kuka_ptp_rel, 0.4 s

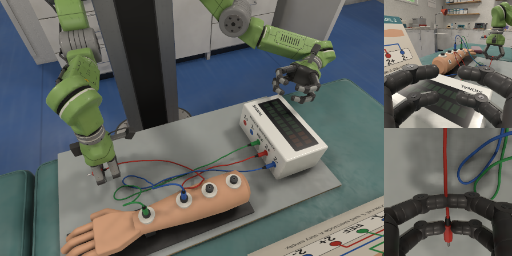R joints 4 -20 47 81 127 139 122, 433 -220 44, 0 0 -100, 100 2 0, 0, tips 18 -6 128, 18 4 129, -18 10 129, -18 -11 129. L joints 53 -7 42 45 150 -151 52, 444 300 159, 49 -87 2, -87 -49 0, 20, tips 18 18 130, 18 -18 131, -18 -18 131, -18 18 131. Torso joints 636. Base. Camera 827 -140 612, -60 24 -76, 37 93 0

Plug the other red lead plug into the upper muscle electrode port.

R: PTP_REL {A1 0.09, A2 -1.44, A3 3.85, A4 -1.25, A5 -1.68, A6 2.22, A7 -9.92}
L: GRIP(19.8)
